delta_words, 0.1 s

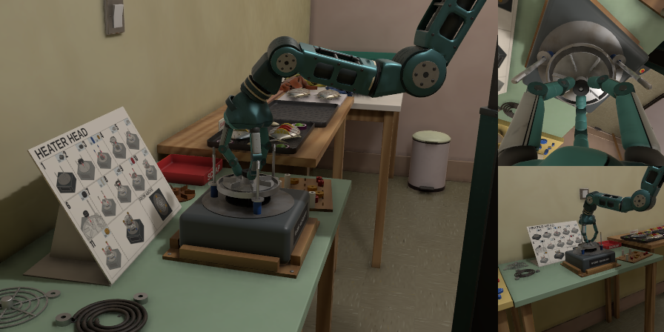R 2 359 1119, 1 100 0, 98 -1 -22, 25, tips 0 -20 153, 18 11 153, -18 11 152. Base. Camera 517, 0 30 95, 100 -1 0

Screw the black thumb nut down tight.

R right 1 cw 8 close 16t500503499i494497499m505497499 B500500500
